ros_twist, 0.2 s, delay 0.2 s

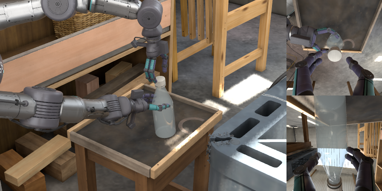R 499 151 597, 80 55 -23, -57 82 -6, 46, tips 0 -31 96, 8 28 97, -8 25 97. L 497 150 683, 14 1 -99, 63 77 9, 45, tips 0 28 96, 8 -28 97, -8 -28 97. Camera 384 -978 1261, 6 87 -49, 100 -7 0

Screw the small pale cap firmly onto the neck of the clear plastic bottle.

right_twist: {linear: {x: 0.018, y: 0.005, z: -0.003}, angular: {x: -0.01, y: 0.19, z: 0.00}}
right_gripper: {position: 0.032}
right_thumb: {thumb_x: 0.000, thumb_y: -0.013, thumb_z: 0.004}
right_index: {index_x: 0.000, index_y: 0.010, index_z: 0.002}
right_middle: {middle_x: 0.000, middle_y: 0.008, middle_z: 0.000}
left_twist: {linear: {x: -0.092, y: 0.006, z: 0.079}, angular: {x: 0.00, y: 0.00, z: 0.00}}
left_gripper: {position: 0.046}
left_thumb: {thumb_x: 0.000, thumb_y: 0.000, thumb_z: 0.000}
left_index: {index_x: 0.000, index_y: 0.000, index_z: 0.000}
left_middle: {middle_x: 0.000, middle_y: 0.000, middle_z: 0.000}
